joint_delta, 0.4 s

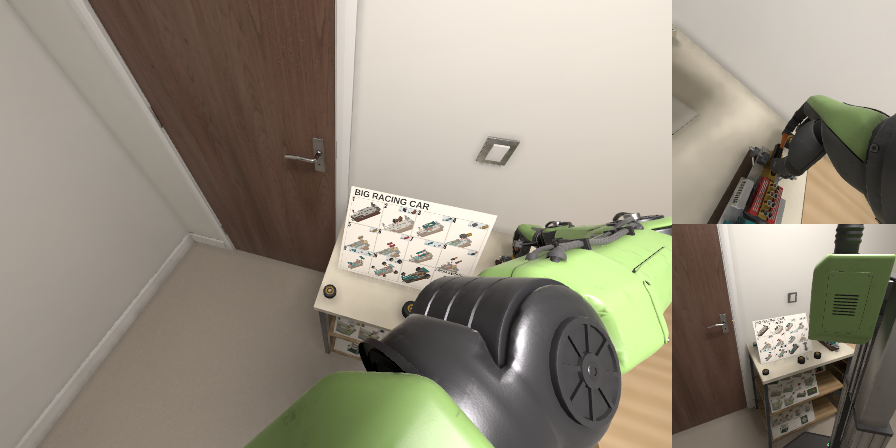R joints -57 70 50 3 111, 89 -779 109, -12 -10 -99, 59 -81 1, 26, tips 15 19 124, 15 74 125, 6 45 62, -10 43 56. Torso joints 851. Base. Head -38 52. Camera 109 -47 799, 48 -38 -79, -61 -79 0

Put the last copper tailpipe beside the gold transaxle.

R481513505502522485t502521495i503479495m500500500r500500500 T472 B500500500
